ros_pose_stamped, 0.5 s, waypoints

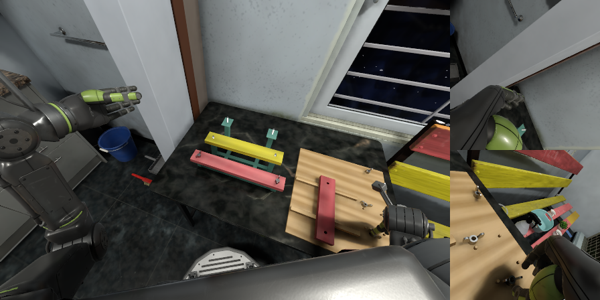R 146 -547 57, 0 1 -100, -13 -99 -1, 17, tips 15 25 124, 15 69 125, 6 44 74, -10 40 66, -21 39 59. L 475 154 433, 36 -93 -11, -84 -37 40, 96, tips 15 12 123, 21 -106 124, 4 -106 125, -13 -107 122, -28 -104 102. Base. Head -8 52. Camera 95 -11 665, 61 -9 -79, -14 -99 0
right_pose: {position: {x: 0.1463, y: -0.5468, z: 0.0565}, orientation: {x: -0.998, y: 0.067, z: -0.002, w: 0.003}}
right_gripper: {position: 0.0169}
right_thumb: {thumb_x: 0.0152, thumb_y: 0.0245, thumb_z: 0.1245}
right_index: {index_x: 0.0152, index_y: 0.0693, index_z: 0.1252}
right_middle: {middle_x: 0.0062, middle_y: 0.0435, middle_z: 0.0744}
right_ring: {ring_x: -0.0102, ring_y: 0.0402, ring_z: 0.0659}
right_little: {little_x: -0.0210, little_y: 0.0390, little_z: 0.0594}
left_pose: {position: {x: 0.4747, y: 0.1542, z: 0.4330}, orientation: {x: 0.687, y: -0.286, z: 0.462, w: 0.482}}
left_gripper: {position: 0.0960}
left_thumb: {thumb_x: 0.0150, thumb_y: 0.0120, thumb_z: 0.1231}
left_index: {index_x: 0.0211, index_y: -0.1056, index_z: 0.1242}
left_middle: {middle_x: 0.0040, middle_y: -0.1062, middle_z: 0.1253}
left_ring: {ring_x: -0.0126, ring_y: -0.1069, ring_z: 0.1215}
left_little: {little_x: -0.0282, little_y: -0.1044, little_z: 0.1022}
base: {forward: 0.0000, left: 0.0000, turn_left: 0.000}
head: {pan: -0.141, tilt: 0.908}

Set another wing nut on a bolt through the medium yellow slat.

right_pose: {position: {x: 0.1497, y: -0.5462, z: 0.0253}, orientation: {x: -0.997, y: 0.071, z: -0.006, w: 0.004}}
right_gripper: {position: 0.0168}
right_thumb: {thumb_x: 0.0152, thumb_y: 0.0246, thumb_z: 0.1250}
right_index: {index_x: 0.0156, index_y: 0.0693, index_z: 0.1250}
right_middle: {middle_x: 0.0062, middle_y: 0.0435, middle_z: 0.0745}
right_ring: {ring_x: -0.0093, ring_y: 0.0403, ring_z: 0.0660}
right_little: {little_x: -0.0214, little_y: 0.0389, little_z: 0.0595}
left_pose: {position: {x: 0.4753, y: 0.1540, z: 0.4329}, orientation: {x: 0.687, y: -0.286, z: 0.462, w: 0.483}}
base: {forward: -0.0002, left: 0.0000, turn_left: 0.000}
